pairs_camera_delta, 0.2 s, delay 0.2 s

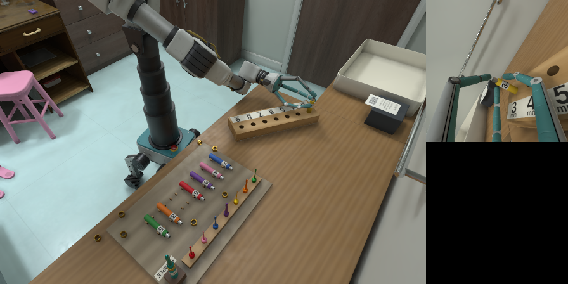R 379 -162 985, 77 49 -41, -1 66 75, 31, tips 0 -22 200, 19 11 200, -19 11 200. Base. Camera 724, -1 -67 -74

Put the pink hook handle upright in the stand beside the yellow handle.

position x=-50 y=-2 z=-5 rotation rx=+5.3 ry=-4.9 rz=+4.2 grip=+1 thumb thumb_x=+0 thumb_y=+0 thumb_z=+0 index index_x=+0 index_y=+0 index_z=+0 middle middle_x=+0 middle_y=+1 middle_z=+0 | base forward=+0 left=+0 turn_left=+0.0
